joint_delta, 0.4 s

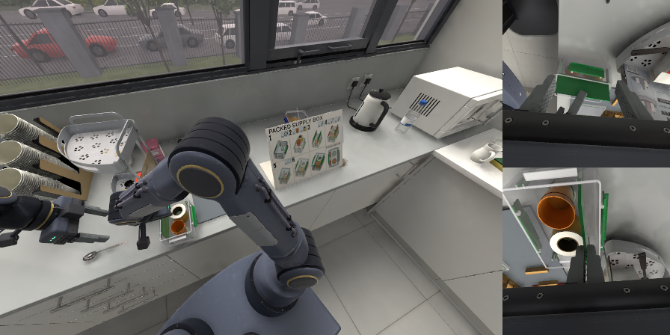R joints -54 46 -14 98 -33 45 83, 443 62 122, 34 -10 -93, 28 96 0, 2. L joints -4 23 -11 91 9 70 -106, 464 203 194, -5 -42 -91, 99 -12 0, 80. Torso joints 585. Base. Head -35 49. Camera 37 -44 696, 54 -38 -75, -58 -81 0

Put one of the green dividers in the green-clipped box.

R502520494508494473512498 B500500500
